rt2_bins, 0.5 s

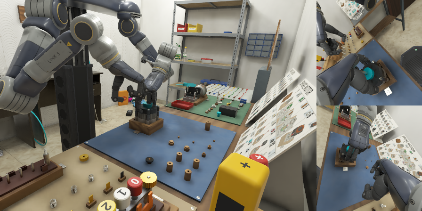R 407 -163 153, 0 0 -100, 58 81 0, 23, tips 16 21 106, 17 74 108, 6 44 74, -10 40 66, -21 39 60. L 368 -9 95, 0 8 -100, 7 99 8, 79, tips 15 0 124, 24 -94 125, 6 -94 125, -10 -40 66, -21 -39 59. Base. Camera 764 -585 332, -49 82 -32, 85 53 6

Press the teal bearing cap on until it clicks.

0 128 128 128 128 128 128 193 128 128 128 128 128 128 128 128 128 128 128 128 128 128 128 128 128 128 128 128 126 114 128 120 128 128 137 128 128 134 128 128 128 128 128 128 128 128 128 128
